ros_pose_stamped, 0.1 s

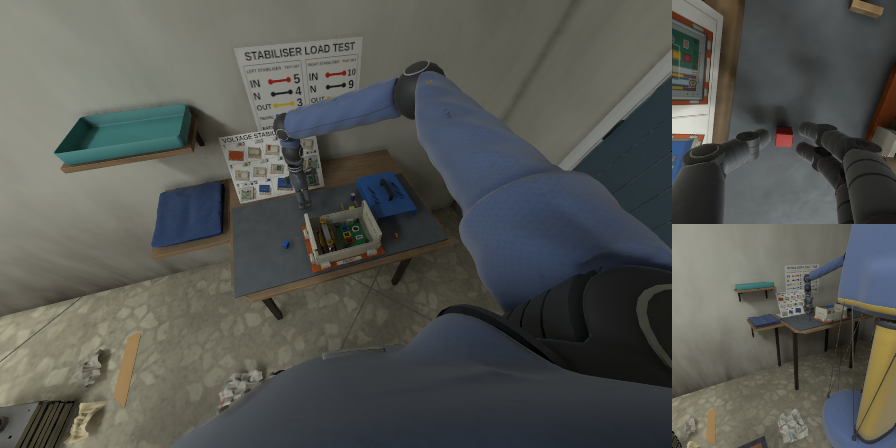R 854 -84 826, -4 -1 -100, -99 -14 4, 35, tips 0 -29 177, 15 28 178, -15 28 178. Base. Head -17 53. Camera 130 -26 1590, 57 -18 -80, -29 -96 0
pose: {position: {x: 0.8538, y: -0.0837, z: 0.8261}, orientation: {x: 0.756, y: -0.654, z: -0.012, w: 0.014}}
gripper: {position: 0.0346}
thumb: {thumb_x: 0.0000, thumb_y: -0.0294, thumb_z: 0.1766}
index: {index_x: 0.0152, index_y: 0.0278, index_z: 0.1778}
middle: {middle_x: -0.0152, middle_y: 0.0275, middle_z: 0.1781}
base: {forward: 0.0000, left: 0.0000, turn_left: 0.000}
head: {pan: -0.298, tilt: 0.920}

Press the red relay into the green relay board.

pose: {position: {x: 0.8541, y: -0.0837, z: 0.8258}, orientation: {x: 0.756, y: -0.654, z: -0.012, w: 0.015}}
gripper: {position: 0.0257}
thumb: {thumb_x: 0.0000, thumb_y: -0.0244, thumb_z: 0.1766}
index: {index_x: 0.0152, index_y: 0.0238, index_z: 0.1778}
middle: {middle_x: -0.0152, middle_y: 0.0225, middle_z: 0.1781}
head: {pan: -0.300, tilt: 0.920}
